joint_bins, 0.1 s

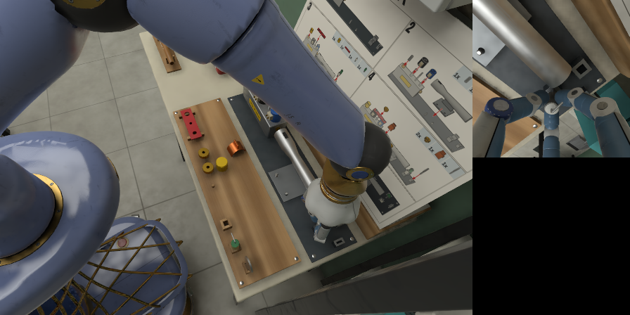R joints 16 50 -22 87 20 42 40, 522 -295 43, 4 -10 -99, 9 -99 10, 10, tips 0 -11 147, 11 7 146, -12 8 146. Torso joints 542. Base. Camera 278 -332 593, 29 40 -87, 82 -57 2

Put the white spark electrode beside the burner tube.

131 132 129 121 129 136 127 0 128 128 128 128 128 128 128 128 128 128 128 128 128
